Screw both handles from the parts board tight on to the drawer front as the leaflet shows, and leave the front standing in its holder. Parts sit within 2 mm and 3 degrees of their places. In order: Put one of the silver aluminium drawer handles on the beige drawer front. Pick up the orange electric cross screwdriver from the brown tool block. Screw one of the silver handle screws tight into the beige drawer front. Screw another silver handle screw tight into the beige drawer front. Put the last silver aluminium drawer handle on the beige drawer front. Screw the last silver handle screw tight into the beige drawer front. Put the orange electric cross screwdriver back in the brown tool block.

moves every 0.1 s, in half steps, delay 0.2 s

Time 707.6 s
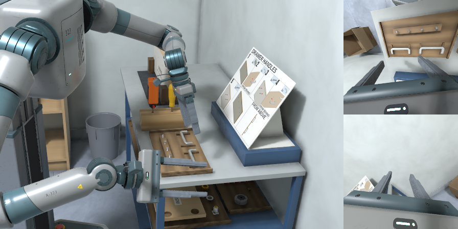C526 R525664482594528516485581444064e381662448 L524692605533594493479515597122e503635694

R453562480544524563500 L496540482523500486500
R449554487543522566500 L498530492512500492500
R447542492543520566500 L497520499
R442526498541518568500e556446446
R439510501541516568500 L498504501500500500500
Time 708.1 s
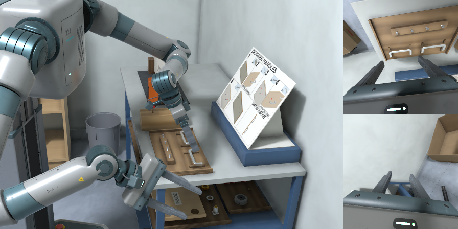C526 R517676477578561515444578474064e387657443 L524700601541591508480500598122e507641679

R434486503541514568500 L498502501
R429466500540514569500
R422440500538510570500
R418418500537508568500e556418452
R419404497533504561500e548422459
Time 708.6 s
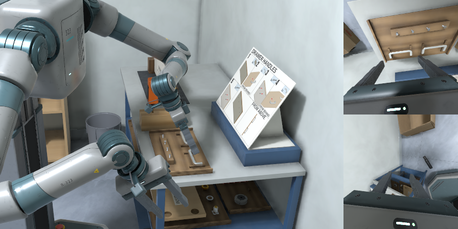C526 R503676477543585531410544503064e399642431 L524701601542591509480500598122e506642679

R425402497528502552500e537430467
R442418496519500540500e530444475
R459440497513500527500
R477466499508500516500
hold
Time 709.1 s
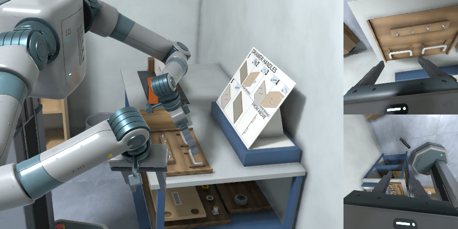C526 R488658476509588547401504511064e405628424 L524701601542591509480500598122e506642679

hold
hold
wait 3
R497498503 L499500504
hold
hold
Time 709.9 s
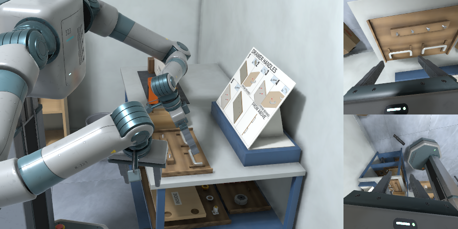C526 R487655476505587550401499511064e406627424 L524701601542591509480500598122e506642679

hold
R499498503 L501506502
L503514503e502498499
L508530504
L512542504
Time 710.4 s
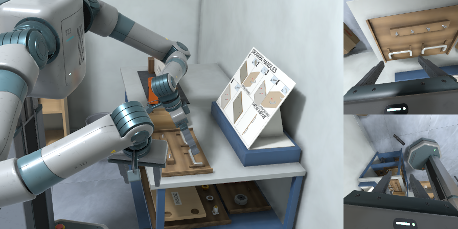C526 R487655476505587550401499511064e406627424 L524702601541591509480500598122e506642680

L515552506500502500500
L513556506
L510552505
L508542504
L505530503
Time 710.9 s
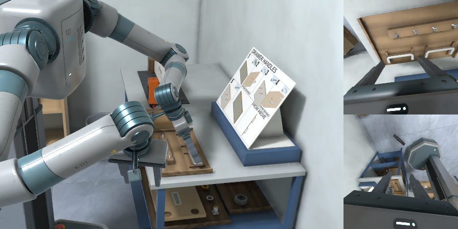C526 R487655476505587550401499511064e406627424 L527713602541591509480499598122e504645680

L503518503
L501508502
hold
hold
L499500503500500500460
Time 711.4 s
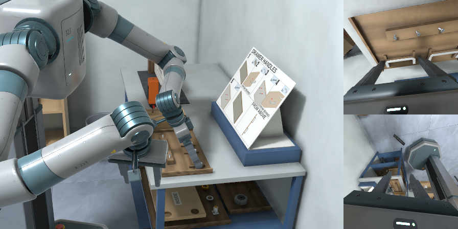C526 R487655476505587550401499511064e406627424 L528717602541591509480500598122e503647681

L499498503500500500460
L499498503500500500460
L498498501500500500490
L498498501500500500490
L498492501500500500490e506492498
L499486503e508488499
L499472503
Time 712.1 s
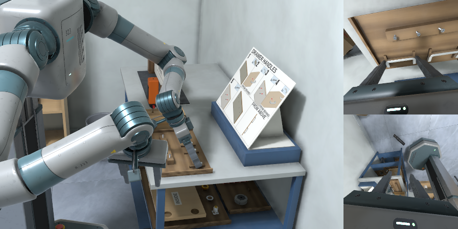C526 R487655476505587550401499511064e406627424 L528717602541591509480499598105e503647680

L499460503
L498452501
L499452503
L499462503
L499472503
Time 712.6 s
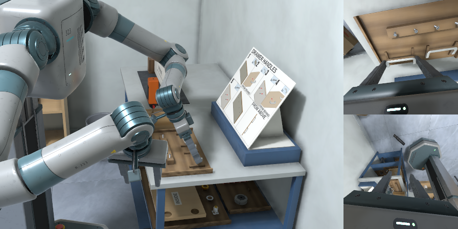C526 R487655476505587550401499511064e406627424 L528710602541591509481500598105e505643681

hold
L498492501
hold
hold
hold
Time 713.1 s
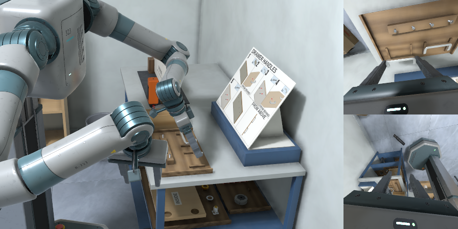C526 R487655476505587550401499511064e406627424 L528706602541591509480499598105e506642681

L501494502500504500500
L505490503500512500500
L511484503500524500500e507470523
L516478505500536500500e509454535
L523472505501548502500e508446544
L523468505503556501500e504442551
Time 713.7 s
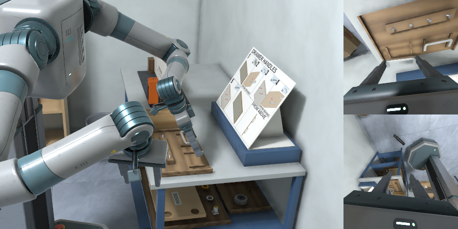C526 R487655476505587550401499511064e406627424 L530703602542591503496499600105e507638684

L522466503503560503500
L522464503503562501500
L520466504501562502500
L518466503501560502500
L513468502501560502500
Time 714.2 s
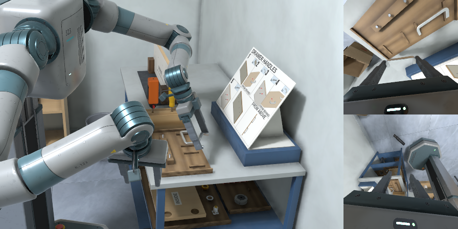C526 R487655476505587550401499511064e406627424 L535697603539591488536497593105e507625695

L511470501503560501500e499442534
L509472501502562499500
L506472500502562499500
L504474501502562499500
L500476500502562499500
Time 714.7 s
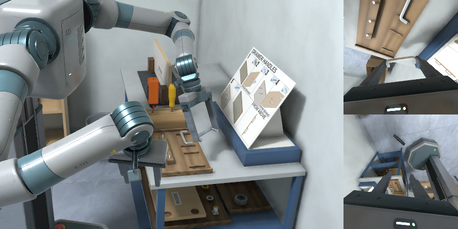C526 R487655476505587550401499511064e406627424 L538691602530592474573496568105e506614703

L497476499504560499500
L496478499504560499500
L493480498504560499500
L494480500504562499500
L491480499504562499500e511466494
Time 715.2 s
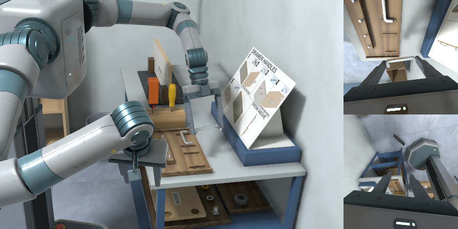C526 R487655476505587550401499511064e406627424 L538687602516593466596494529105e506606706

L492480501504562499500
L492482501504562499500
L494480502504562501500
L497480503504562501500
L499478504503560501500
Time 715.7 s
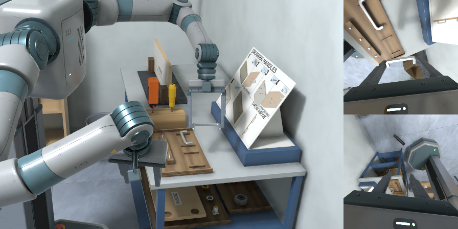C526 R487655476505587550401499511064e406627424 L536683602500594465598494483105e508600704

L502476506503560501500
L504472507503562503500
L508472510503562503500e525484460
L513470513503562503500
L517468513503560503500
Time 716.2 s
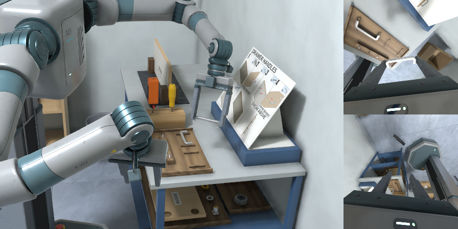C526 R487655476505587550401499511064e406627424 L537678603483594471581496441105e512598698

L520466515502560506500
L524464515502562506500
L525464517502562506500
L529462518502562506500
L532460519501560508500e526484437
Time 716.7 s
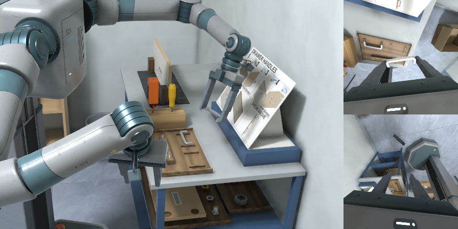C526 R487655476505587550401499511064e406627424 L543671606468593485542500409105e517595688

L534460520501560508500e526480432
L535460522500560506500e523478436
L532462521498556507500e519482441
L530466520497548505500
L522474516499536504500
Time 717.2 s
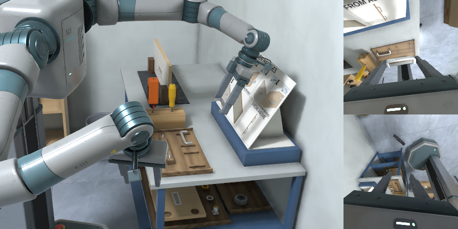C526 R487655476505587550401499511064e406627424 L550663610459591499504501400105e522591675

L514482510501524502500
L506490506
hold
hold
L499498503
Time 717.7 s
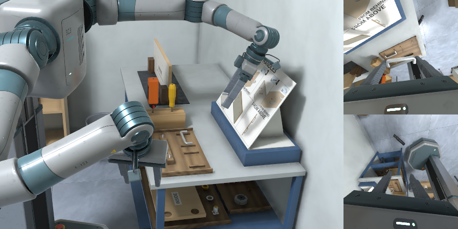C526 R487655476505587550401499511064e406627424 L553660611458591506486500401105e524590670

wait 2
B500502501
B499506502
B497513504
B495521507
B494529509
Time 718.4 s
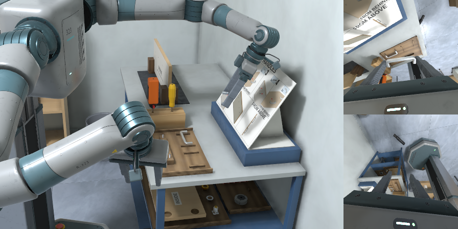C526 R487656478505587550401499511064e407627427 L553660615458590506487501401105e523590674

B493535511
B492541514
B491546516
B489551517
B488556518
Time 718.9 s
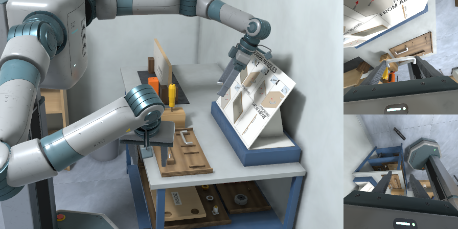C526 R491655504502587550400499506064e413627448 L550660643458591504492501400105e517590701

B487560520
B486564522
B486566523
B486568522
B485569523
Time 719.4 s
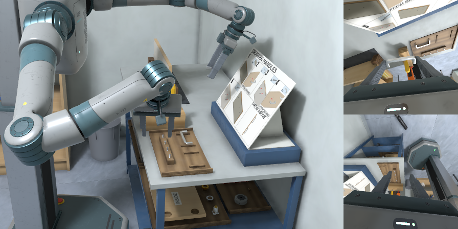C526 R494655546498587550400499498064e420627484 L542660690458591501500500400105e505590744

L498498501500502500500 B485570523
B485569523
B485568523
B486566523
B487564521
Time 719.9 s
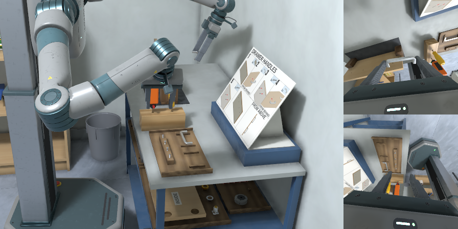C526 R493655594494587549401499489064e425627526 L528660741458590497508500400105e487590791

B487561520
L497498499 B488557519
B489552518
B490546516
B491541513
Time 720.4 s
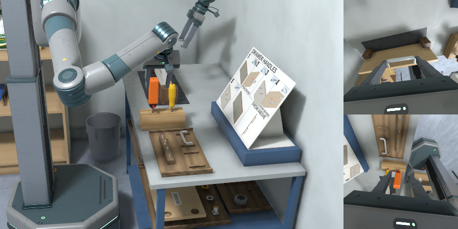C526 R489655635490587549402499482064e427627561 L513660784458591494515500401105e468590831

B493535511
B494528510
B496521508
B497515505
B499507502
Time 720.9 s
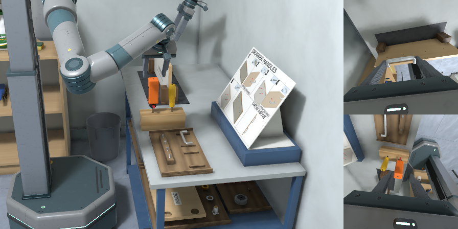C526 R486655657488587548403499478064e427627581 L503660807458591492519500402105e457590852

hold
hold
hold
hold
hold
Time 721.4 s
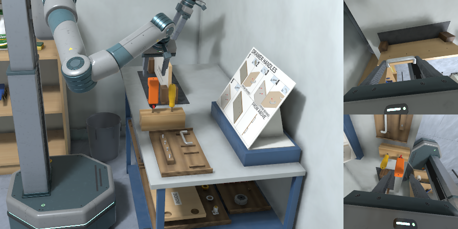C526 R486655658488587548403499477064e427627583 L503660808458590492520501402105e456590854

R498502507 L495508504
R499510511500502500500 L494520502
R500524519 L491544505
R499540528499504498500 L488562508
R497558537 L485584511499500498500
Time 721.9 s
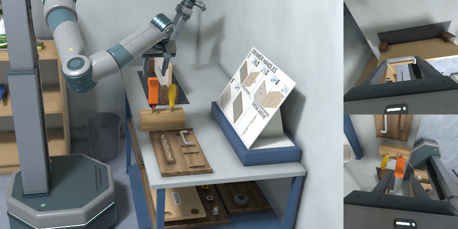C526 R486657660488587548402499478064e427628584 L502663809458590492520500402105e455592854

R495574542 L481596513e493552504
R493584542 L478594511e491548505
R490588539 L475582508e491540505
R490584535 L474560504499500498500
R491576530 L473538501
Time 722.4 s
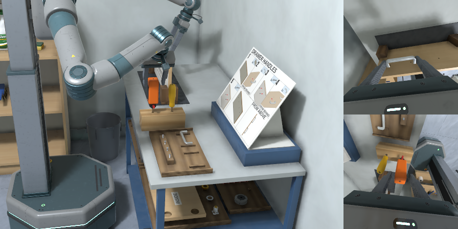C526 R485673668489587548402499479064e426638588 L499682811458591492520500402105e453601856

R493564523 L477520499
R494550519 L483508499
R496534512
R496522508
hold
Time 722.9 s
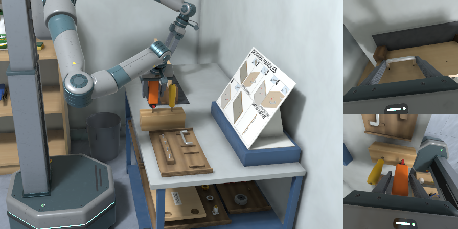C526 R484686673489587548402500479064e424645592 L495687811459591492520500402105e451604858

hold
hold
R498498501502502499460
R498498501502502499460
R498498501500500500460
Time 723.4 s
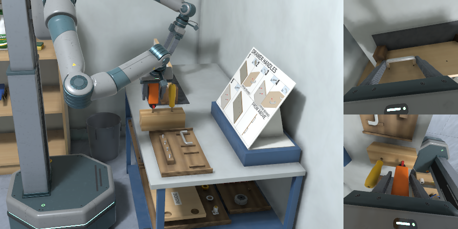C526 R484688673490587549402500480041e423646592 L495687811459591492520500402105e451604858

R498498501500500500490
R498496501500500500490
R498490501500500500490
R496482501e508502504
R498466501
R499450503 L496498501
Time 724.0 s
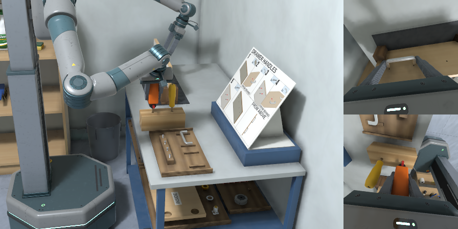C526 R484688673490587549402500480041e423646592 L495687811459591492520500402105e451604858

R498432501
R496424501
R498424501
R496434501
R498450501
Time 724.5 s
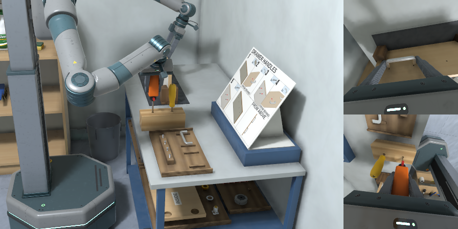C526 R484676673490587549402500480041e427641590 L495687811459591492520500402105e451604858

R498466501
R496480501
hold
hold
hold
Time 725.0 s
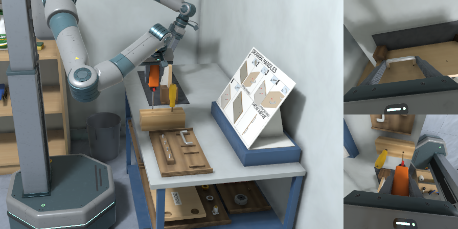C526 R484668673490587549402500480041e429638589 L495687811459591492520500402105e451604858

R501494491499500498500
R505494477
R512490454497502499500e487486485
R518490433497506497500
R528490411497508497500
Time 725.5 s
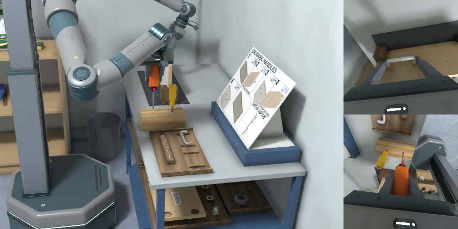C526 R485668670490587549402500480041e428637588 L495687811459591492520500402105e451604858

R535494396497510497500
R542502390497512499500
R540512392498512501500
R532520405501510502500
R525524422e491504499
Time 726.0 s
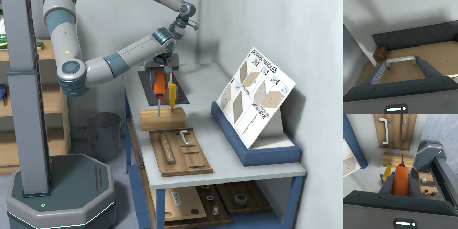C526 R493668649495587549401501487041e421630582 L495687811459591492520500402105e451604858

R514526447
R507524470498502501500
R502516487
R499508496
hold
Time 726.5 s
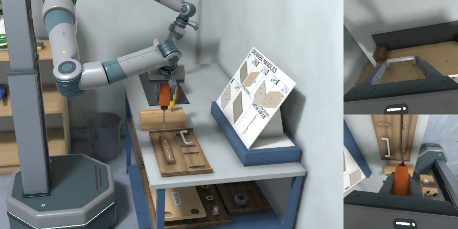C526 R497673637495587549400500490041e419631582 L495687811459591492520500402105e451604859

hold
R498498501
hold
hold
hold
hold
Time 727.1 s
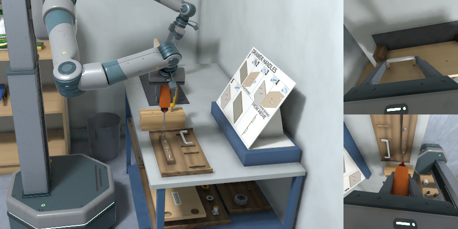C526 R497674637495587549400500490041e419631582 L495687811459591492520500402105e451604858

R494500502 L496498501
R495506504 L492498502
R495514504 L488498502
R495518504 L485498501498500501500
R494518502 L483498499
R496516501 L483496499499500503500
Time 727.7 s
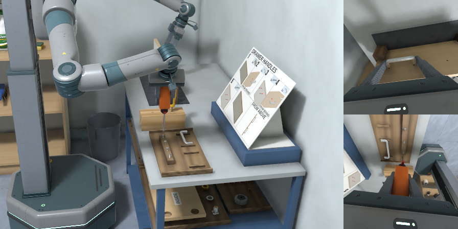C526 R497677637495587549400500490041e419632582 L493687811459591492520500402105e450604859

R496512501 L485496499
R498510501 L487498500
hold
L494500500
hold
